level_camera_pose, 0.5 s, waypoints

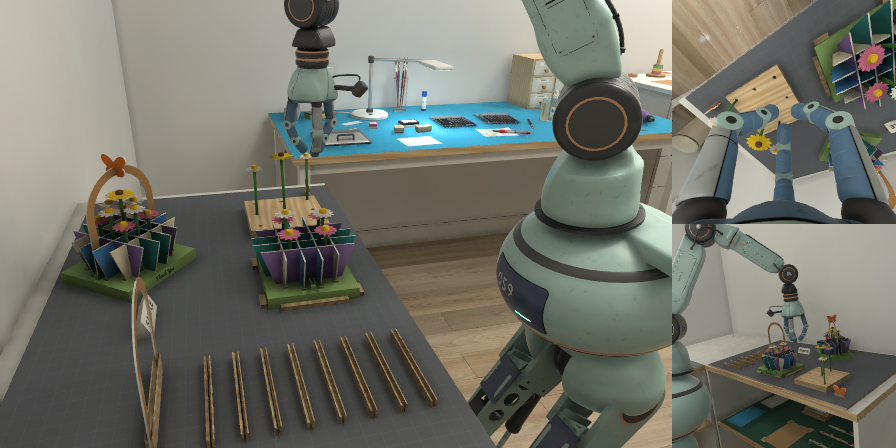R -44 291 997, -1 100 1, -72 0 -69, 18, tips 0 -15 147, 16 9 146, -15 9 147. Base. Camera 486, 0 41 91, 100 0 0
R489573499499600501428500431018t500500500i500500500m500500500 B500500500

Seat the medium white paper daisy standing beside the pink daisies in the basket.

R493573470499600501428500431003t500507500i494496500m507496500
